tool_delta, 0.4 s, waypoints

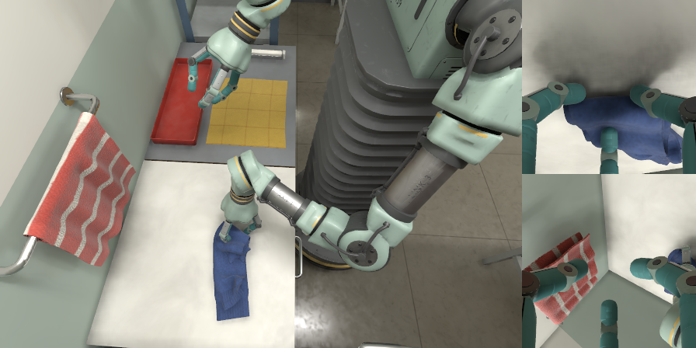R -131 456 453, -58 74 -34, 76 34 -55, 47, tips 0 -31 147, 27 16 147, -27 16 147. L -78 756 242, -18 95 -25, 98 15 -12, 49, tips 0 31 147, 29 -17 147, -29 -16 147. Base. Camera 1556, -1 88 48, 100 1 0

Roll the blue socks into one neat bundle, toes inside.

R500500501500500500499t500500500i500500500m500500500 L495497505505491500484t500491500i493504500m508504500 B500500500
